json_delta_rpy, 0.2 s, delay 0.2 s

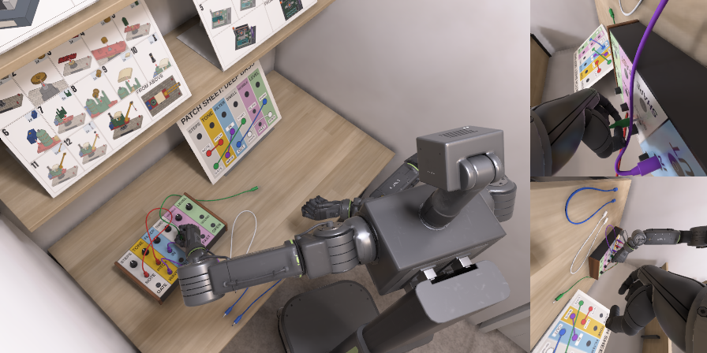R 336 123 980, 88 32 -36, -33 94 3, 12, tips 14 22 90, 14 57 92, 6 37 62, -9 33 56, -18 33 50. L 394 542 886, 58 65 -49, -77 63 -7, 0, tips 10 -30 91, 15 -46 92, 5 -38 53, -8 -36 47, -19 -36 42. Base. Camera -187 516 2187, 46 -21 -86, -32 -95 6

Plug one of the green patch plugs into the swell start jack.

{"right": {"position": {"x": 0.1, "y": 0.4, "z": -0.1}}, "left": {"position": {"x": -2.1, "y": -0.4, "z": 1.5}, "thumb": {"thumb_x": -0.7, "thumb_y": 3.0, "thumb_z": 3.3}, "index": {"index_x": -0.5, "index_y": -3.2, "index_z": 3.9}}}
